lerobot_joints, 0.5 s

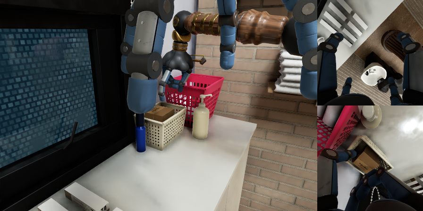R joints -24 98 91 48 86 87 67, 942 -229 1312, 14 0 -99, 1 100 0, 128, tips 0 -68 179, -26 0 110, 0 80 179, 15 0 140. L joints 59 114 -69 101 -62 104 -40, 615 288 1518, 0 0 -100, 0 -100 0, 195, tips 0 110 179, 110 0 179, 0 -110 179, -110 0 179. Torso joints 516. Camera 522 516 1561, 52 -78 -34, -83 -55 0
{"right_j1.pos": -23.9, "right_j2.pos": 98.4, "right_j3.pos": 91.2, "right_j4.pos": 47.9, "right_j5.pos": 86.5, "right_j6.pos": 86.9, "right_j7.pos": 66.6, "right_grip.pos": 66, "right_thumb_x.pos": 0.0, "right_thumb_y.pos": -67.6, "right_thumb_z.pos": 178.7, "right_index_x.pos": -26.4, "right_index_y.pos": 0.0, "right_index_z.pos": 110.0, "right_middle_x.pos": 0.0, "right_middle_y.pos": 80.0, "right_middle_z.pos": 179.3, "right_ring_x.pos": 14.5, "right_ring_y.pos": 0.0, "right_ring_z.pos": 140.2, "left_j1.pos": 58.7, "left_j2.pos": 113.8, "left_j3.pos": -69.5, "left_j4.pos": 100.9, "left_j5.pos": -62.1, "left_j6.pos": 103.8, "left_j7.pos": -40.0, "left_grip.pos": 100, "left_thumb_x.pos": 0.0, "left_thumb_y.pos": 109.7, "left_thumb_z.pos": 178.9, "left_index_x.pos": 109.8, "left_index_y.pos": 0.0, "left_index_z.pos": 178.8, "left_middle_x.pos": 0.0, "left_middle_y.pos": -109.8, "left_middle_z.pos": 178.8, "left_ring_x.pos": -109.8, "left_ring_y.pos": 0.0, "left_ring_z.pos": 178.8, "t1.pos": 515.7}

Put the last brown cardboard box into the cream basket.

{"right_j1.pos": -29.6, "right_j2.pos": 103.5, "right_j3.pos": 88.2, "right_j4.pos": 63.1, "right_j5.pos": 83.3, "right_j6.pos": 90.8, "right_j7.pos": 56.6, "right_grip.pos": 65, "right_thumb_x.pos": 0.0, "right_thumb_y.pos": -67.7, "right_thumb_z.pos": 178.6, "right_index_x.pos": -25.9, "right_index_y.pos": 0.0, "right_index_z.pos": 113.7, "right_middle_x.pos": 0.0, "right_middle_y.pos": 79.7, "right_middle_z.pos": 179.2, "right_ring_x.pos": 18.4, "right_ring_y.pos": 0.0, "right_ring_z.pos": 134.1, "left_j1.pos": 58.6, "left_j2.pos": 113.8, "left_j3.pos": -69.6, "left_j4.pos": 100.7, "left_j5.pos": -62.2, "left_j6.pos": 103.8, "left_j7.pos": -40.1, "left_grip.pos": 100, "left_thumb_x.pos": 0.0, "left_thumb_y.pos": 109.7, "left_thumb_z.pos": 178.9, "left_index_x.pos": 109.8, "left_index_y.pos": 0.0, "left_index_z.pos": 178.8, "left_middle_x.pos": 0.0, "left_middle_y.pos": -109.8, "left_middle_z.pos": 178.8, "left_ring_x.pos": -109.8, "left_ring_y.pos": 0.0, "left_ring_z.pos": 178.8, "t1.pos": 515.6}
